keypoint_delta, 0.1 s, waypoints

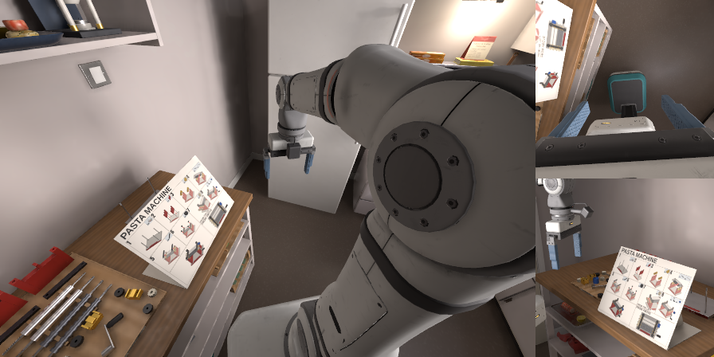R 59 368 442, 0 100 0, 98 0 18, 110. Base. Camera 1608, 0 67 75, 100 0 0

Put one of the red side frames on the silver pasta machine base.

R500500500 B509500510
